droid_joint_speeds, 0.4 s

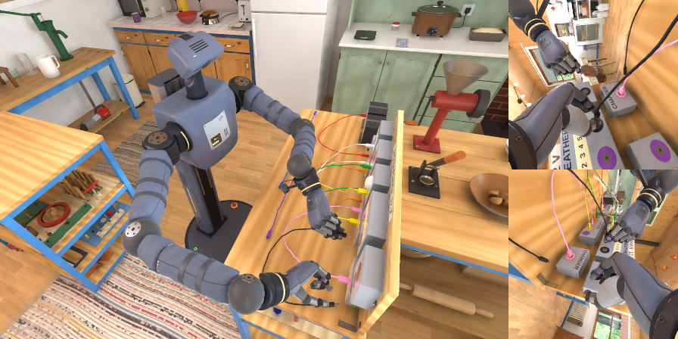R joints 85 54 -78 63 -46 55 53, 715 -319 1032, 80 17 -58, -20 98 0, 11, tips 15 28 124, 15 66 126, 6 43 74, -10 40 66, -21 39 59. L joints 75 -1 -66 75 27 -60 -23, 679 -144 1032, 80 17 -58, -21 98 0, 2, tips 15 -34 124, 16 -57 126, 7 -45 63, -10 -43 56, -22 -42 51. Torso joints 645. Base. Camera 743 -581 1691, -44 56 -70, 82 56 -7

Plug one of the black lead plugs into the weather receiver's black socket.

[-0.01, 0.00, 0.00, 0.00, 0.00, 0.00, -0.01, 0.89, 0.000, 0.000, 0.000, 0.000, 0.000, 0.000, 0.000, 0.000, 0.000, 0.000, 0.000, 0.000, 0.000, 0.000, 0.000, 0.17, 0.00, -0.17, -0.23, 0.21, 0.18, 0.06, 1.00, 0.000, -0.011, -0.005, 0.002, 0.010, -0.003, 0.000, 0.000, 0.000, 0.000, 0.000, 0.000, 0.000, 0.000, 0.000, 0.003, 0.000, 0.000, 0.000]
